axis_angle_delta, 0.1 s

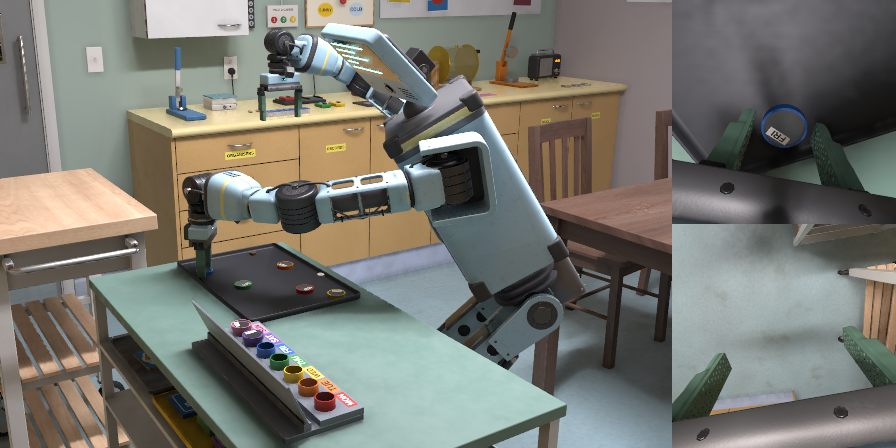R 524 -342 335, 1 0 -100, 76 65 1, 110. L 665 113 17, 1 1 -100, 1 100 1, 55. Base. Camera 223 1935 702, 6 -95 -29, -100 -6 0

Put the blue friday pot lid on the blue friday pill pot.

left position: 0.0 0.0 0.0; gripper: 3.6
